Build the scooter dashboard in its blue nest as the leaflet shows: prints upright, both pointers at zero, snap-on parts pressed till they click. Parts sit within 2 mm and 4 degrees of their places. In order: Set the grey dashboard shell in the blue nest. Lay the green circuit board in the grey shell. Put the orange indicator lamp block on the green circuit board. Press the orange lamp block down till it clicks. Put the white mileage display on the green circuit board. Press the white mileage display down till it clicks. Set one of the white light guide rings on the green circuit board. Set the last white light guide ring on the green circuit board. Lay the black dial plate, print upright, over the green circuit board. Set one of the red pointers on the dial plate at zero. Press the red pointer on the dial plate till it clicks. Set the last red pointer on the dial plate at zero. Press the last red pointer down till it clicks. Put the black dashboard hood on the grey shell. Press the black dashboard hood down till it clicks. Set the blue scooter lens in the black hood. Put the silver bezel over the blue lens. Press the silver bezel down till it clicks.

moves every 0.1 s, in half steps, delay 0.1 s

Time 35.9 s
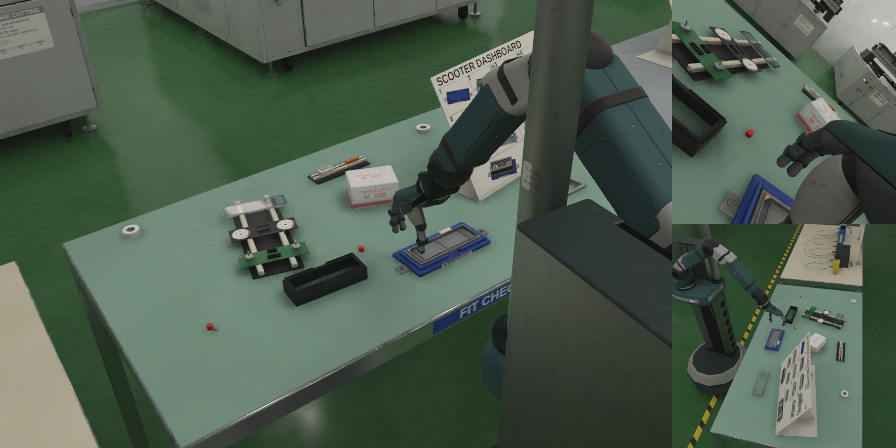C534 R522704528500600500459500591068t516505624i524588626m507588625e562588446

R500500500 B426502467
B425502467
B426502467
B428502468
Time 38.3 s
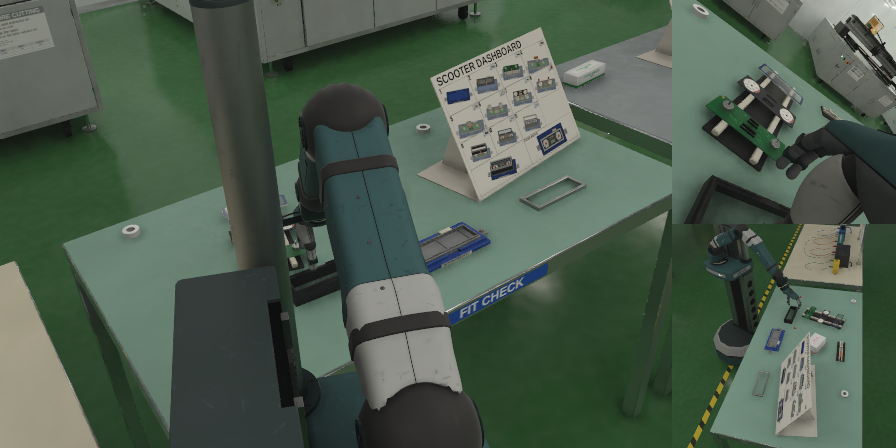C534 R473702522500600500479500598059t516510624i524585626m507584625e497595427

R430490570502492501500t500506500i500499500m500498500
R433494565502492501500t500502500m500499500
R442502559504494501500t500505500i500497500m500497500
R455516544504494501500t499498500m499500500
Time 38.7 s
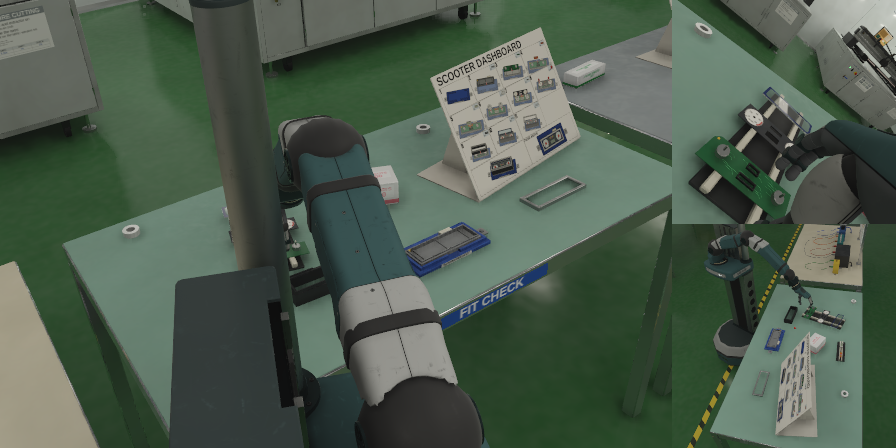C534 R460701536500600501474499597054t516514624i524584626m507582625e491609432

R468528530m500501500
R485532516m500501500
R495530505
R498518500
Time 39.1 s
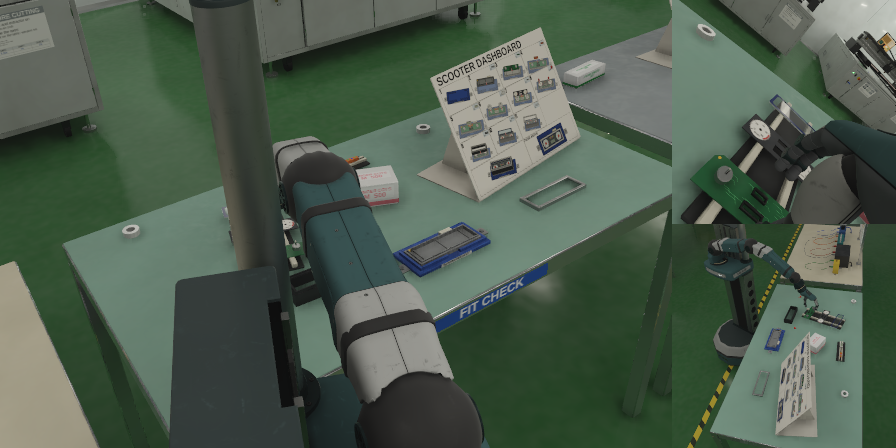C534 R456707540500600502473498596055t515512624i524582626m506582625e489619435

hold
hold
hold
hold
R500518502
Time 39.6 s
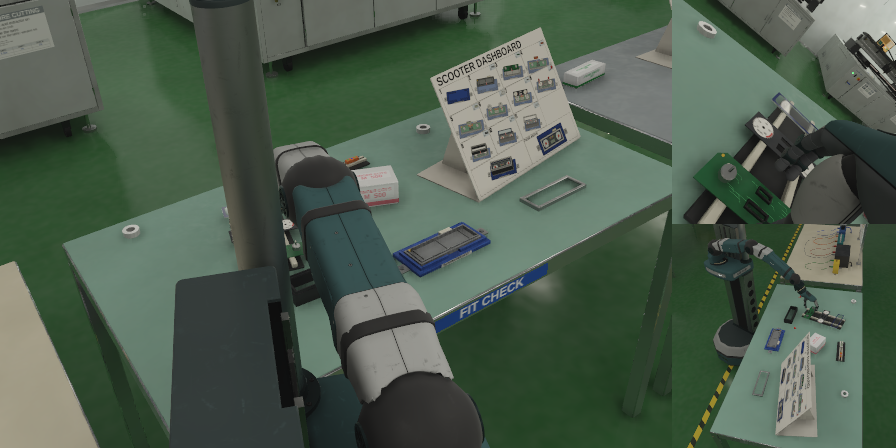C534 R456708540499600502473498596055t515512624i524582626m506582625e489619435

R501538504500498498500
R500544502
R500534500
R501518498
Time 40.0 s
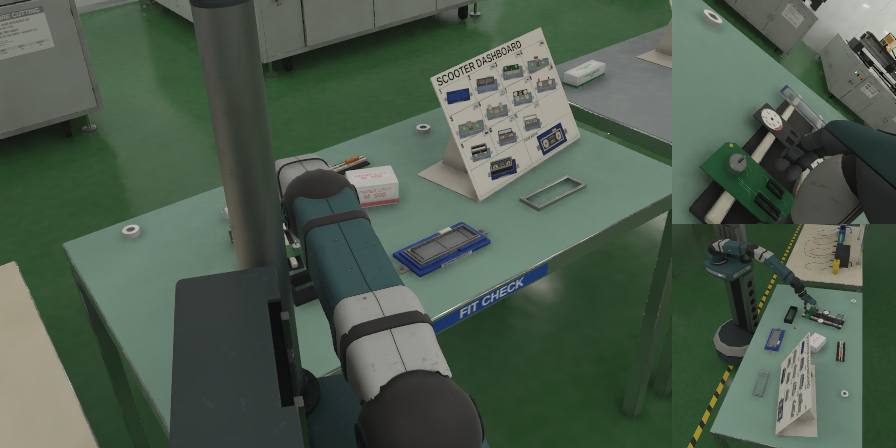C534 R456716540500600502472499596055t515512624i524582626m506582625e489626436

hold
R500500500
hold
Rt500505500i500495500m500494500
Ri500490500m500490500
Rt500505500i500495500m500495500
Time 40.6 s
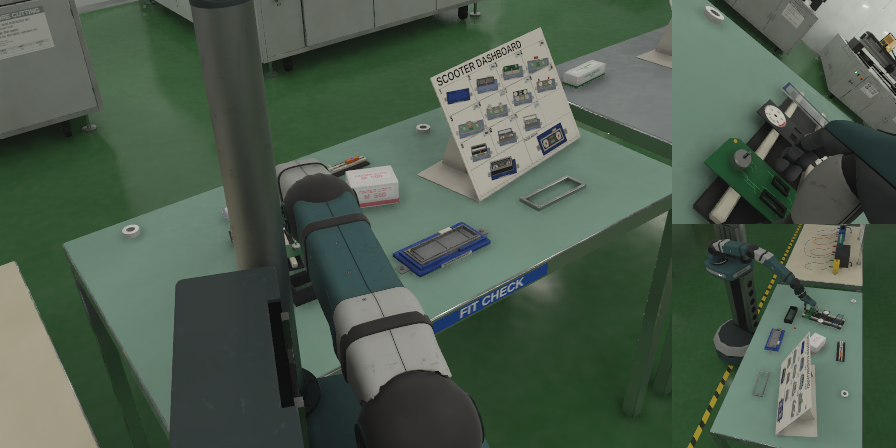C534 R456717540500600502472498596051t515514624i524580626m506580625e489626436

Rt500504500i500494500m500495500
Rt500504500
hold
Rt500502500m500499500
Rt500503499i500498499
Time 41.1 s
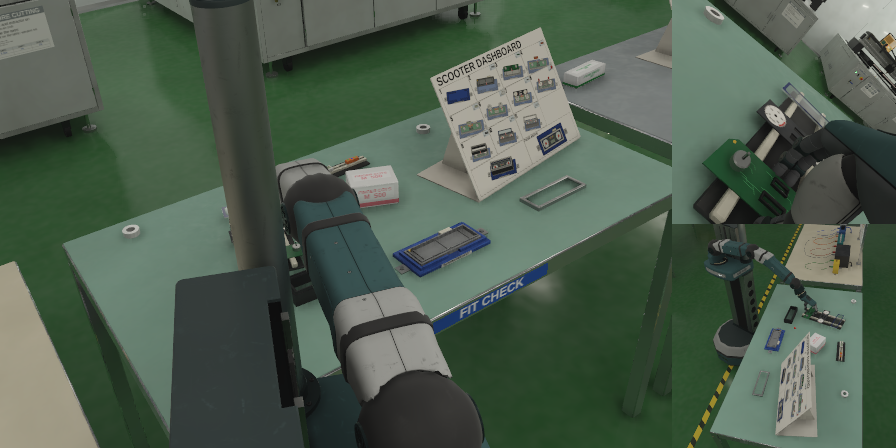C534 R456717540500600502472498596041t515517624i524574626m506574625e489626436

Rt500505499i500496499m500497499
hold
R500498500
R500488500
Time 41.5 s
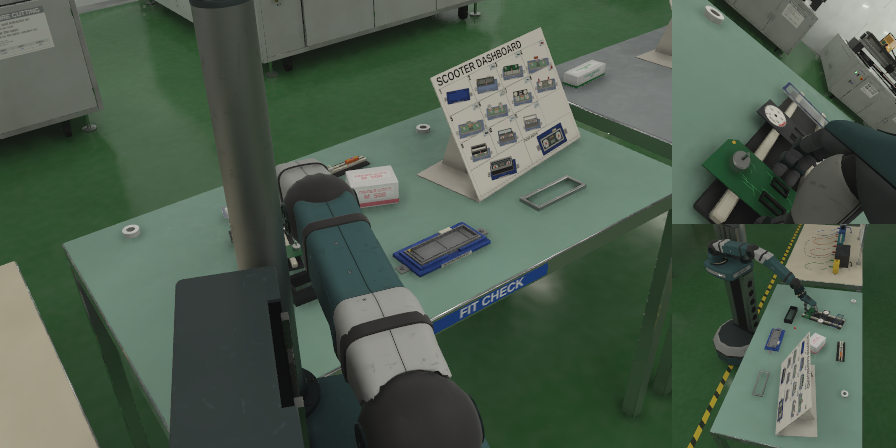C534 R456717540500600502472498596040t515517624i524573625m507573625e489626436

R500478500
R500466500
R500460500
R500462498
